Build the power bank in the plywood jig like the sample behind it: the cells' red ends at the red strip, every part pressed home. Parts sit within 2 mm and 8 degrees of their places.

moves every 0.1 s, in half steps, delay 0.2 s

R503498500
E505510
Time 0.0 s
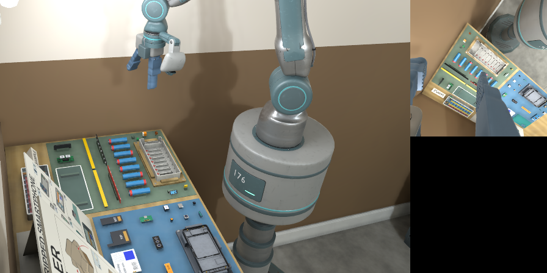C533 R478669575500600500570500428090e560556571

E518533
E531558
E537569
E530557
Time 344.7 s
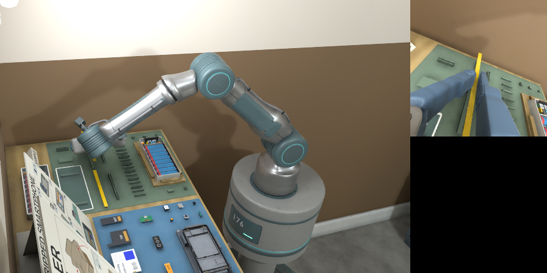C533 R431725571477559578591486538008e523640550

R563488496
R576490498500502500500
R583490498
R583490497
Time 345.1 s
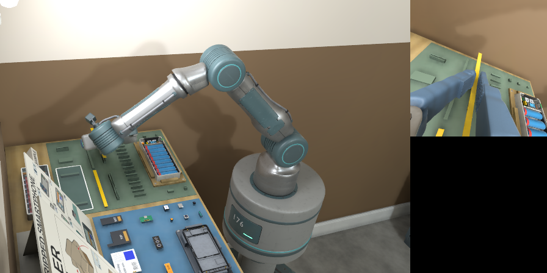C533 R441721571476559578591486538008e530634551

R582492496501502498500
R583496497501504498500
R584498496
R583498497
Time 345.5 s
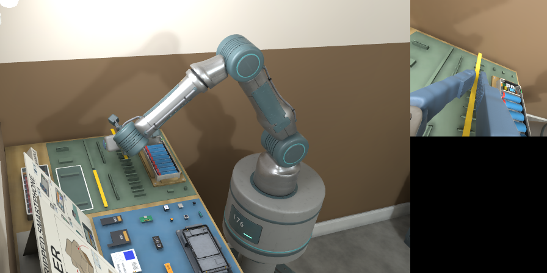C533 R461720570477558578592486537008e543624552

R583500497
R583502497500504500500
R583504497
R579506498
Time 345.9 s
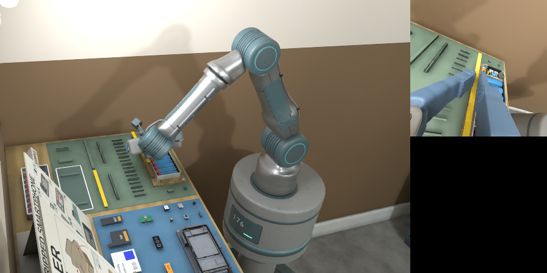C533 R478721569478558578592486536008e553618553

R568506498
R552504497
R534504498
R523502500498502499500
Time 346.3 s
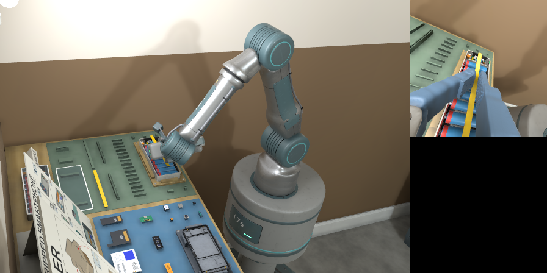C533 R491722569478558578592486536008e559616554

R513504501
R506506501
hold
hold
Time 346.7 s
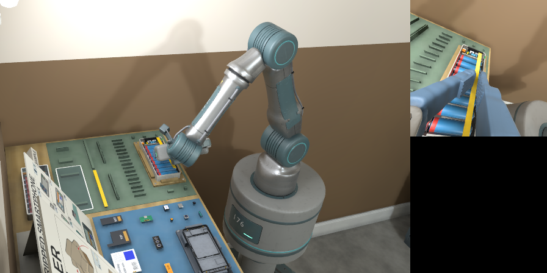C533 R495723569479559578592486535008e562615554

hold
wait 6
R502508501500502500500
R502516501
R500516500498502499500
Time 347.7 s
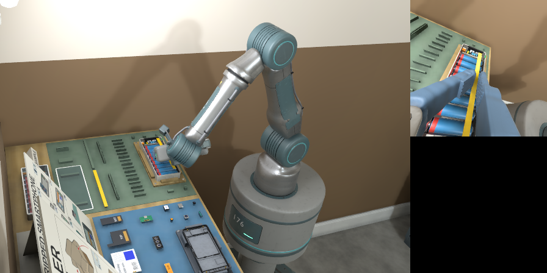C533 R495724569479559578593486535008e561615554

R502510501
R502504501500500500500
hold
hold
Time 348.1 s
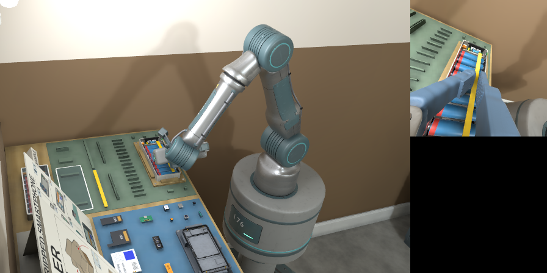C533 R495727569481559578593485534008e558616552

hold
R503496499500500500504
hold
R502496501
hold
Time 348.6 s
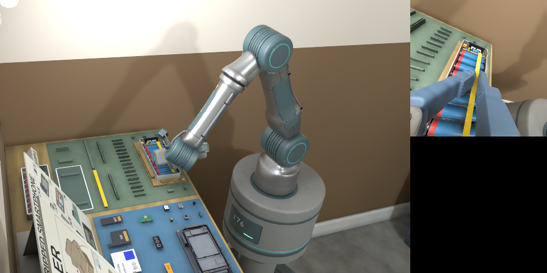C533 R495727569481559578593485534008e559616552

hold
R502496501
R503490502497500501500
R503482502493500500500
R497484501481498500500
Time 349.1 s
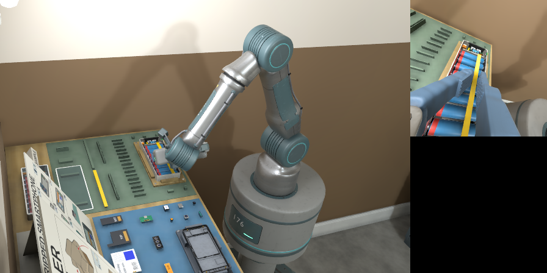C533 R495727569481559578593485534012e559616552

R492492498467496501500
R491496500460498505500
R489494499462500508500
R493496497476500504500
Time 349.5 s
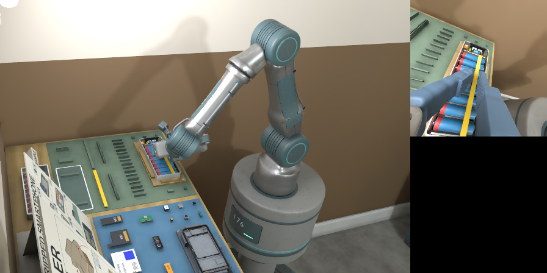C533 R494725569480569569592490537012e565613559

hold
R503498499
hold
hold
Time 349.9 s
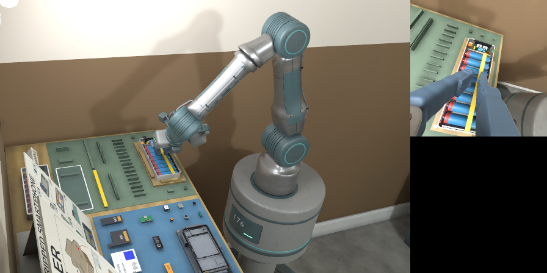C533 R493724568477580556593500538012e571610564

hold
hold
R502506501
R503514503
R502518505
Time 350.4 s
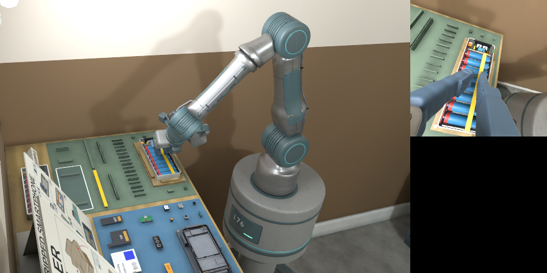C533 R493724568477580556593500538012e571610564

R502518505
R500520504
R500526506498498499500
hold
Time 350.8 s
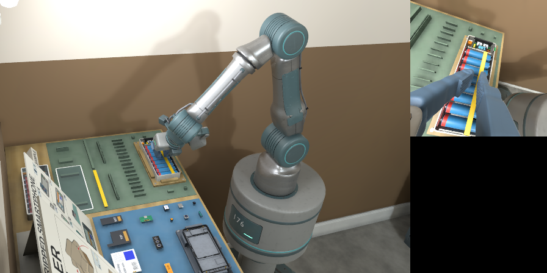C533 R493727569477580556593500538012e570611564

R500526506
hold
hold
R500508504
R502492501
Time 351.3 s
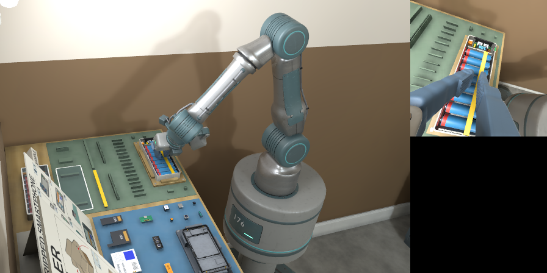C533 R493727569476580555592500539012e570611564

R503480499
R501472498
R485476483504500500500
R465484464509500499500
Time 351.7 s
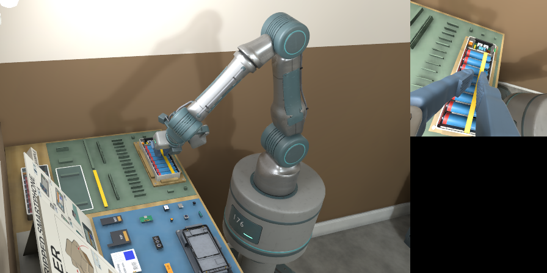C533 R493725568477580555592500539012e571610564

R445490444513498499500
R435488433516498498500
R431488429516498498500
R430492429516498499500
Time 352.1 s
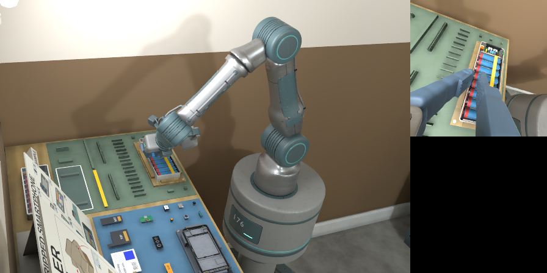C533 R484722559477576561592496539012e565613559

R430496430516498499500
R431498428516498499500
R432502429517498502500
R433504432517498503500
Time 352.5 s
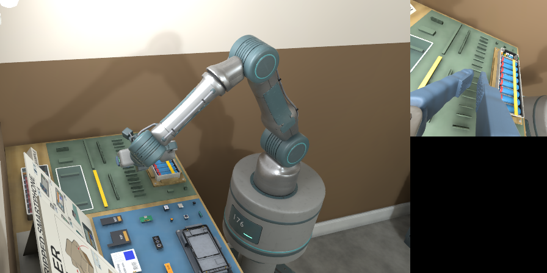C533 R468721543479569569592489539012e549622546

R443506443512498503500
R458504458509498501500
R472502470506498502500
R482502481503500502500
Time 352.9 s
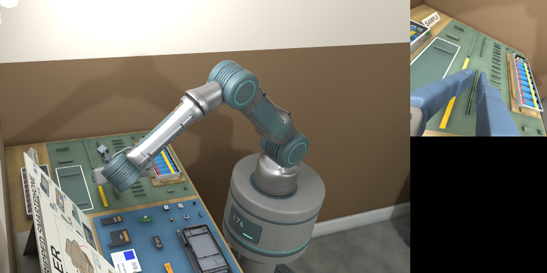C533 R455722530478561576591486538012e537636533

R491510492
R498514499
R502512501
hold
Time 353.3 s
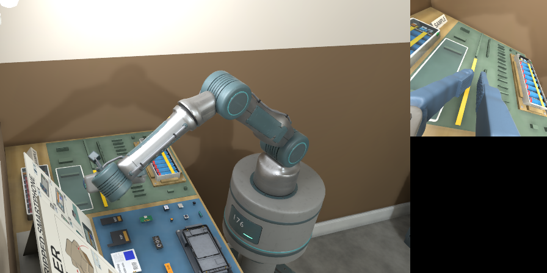C533 R451724526478559578591485538012e533643528

hold
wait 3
R502496501502500501500
hold
hold
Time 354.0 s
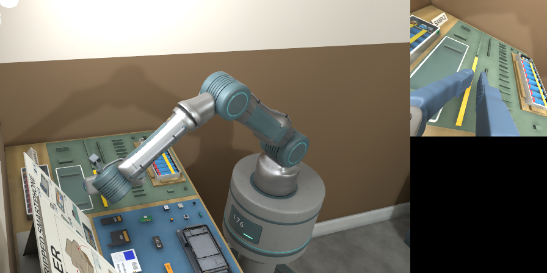C533 R451725526477559578591485538012e533643528

R495514511
R490530519500498500500
R491534518
R497526508
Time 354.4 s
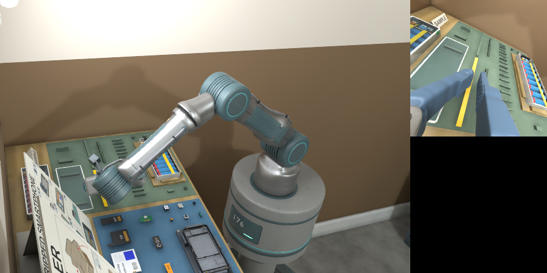C533 R451726527477558578591486538012e532644528

R502518501
R503510499
R503504499
R501500498
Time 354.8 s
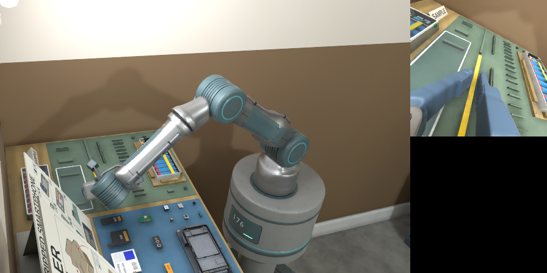C533 R449733529477558578591485538012e530646528

hold
hold
R502496501500500500496
hold
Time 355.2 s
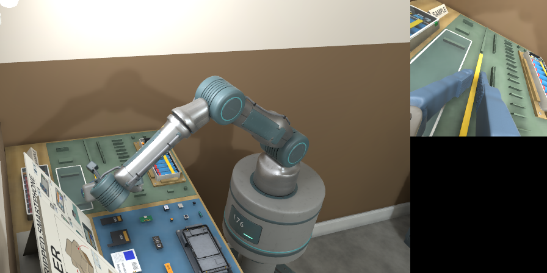C533 R449734529476558578591485539012e529647528

hold
hold
hold
R503498499500500500497
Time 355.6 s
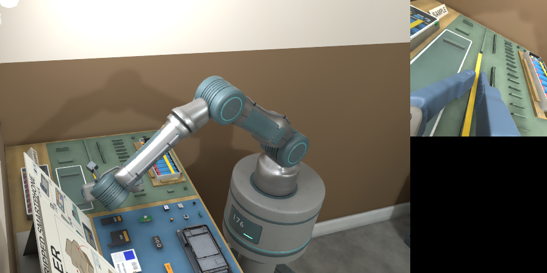C533 R449734529477558578591485538008e529647528

hold
hold
hold
R502496501
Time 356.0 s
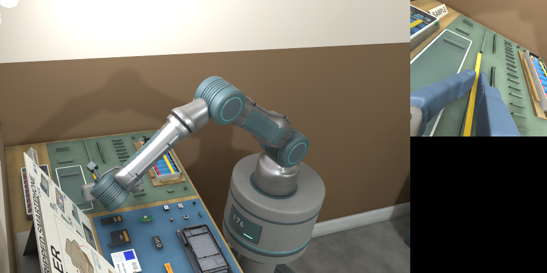C533 R449734529477558578591485538008e529647527

R502494501
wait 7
R503496499
hold
hold
R502496501
hold
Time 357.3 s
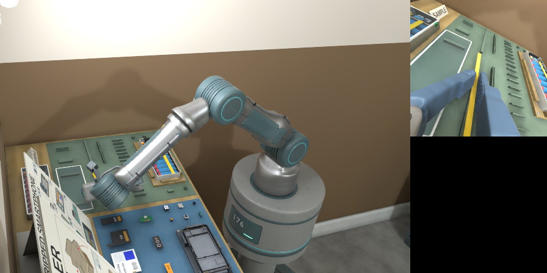C533 R449733528477558578591485539007e530647528

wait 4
R502494501
R502488501
R503474499
R503460499
R503454502
